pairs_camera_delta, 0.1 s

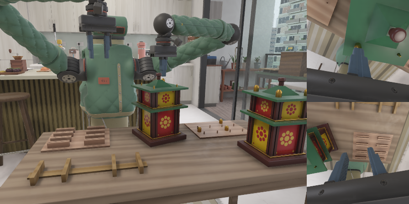R -182 -158 731, -1 98 22, -87 10 -48, 40. L 43 -125 962, 0 98 22, -87 10 -48, 0. Camera 1115, 1 -98 -22

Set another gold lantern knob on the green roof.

R: position x=+0 y=+1 z=+0 | L: position x=+6 y=-2 z=-2 rotation rx=+0.1 ry=+0.0 rz=+0.1 grip=+28
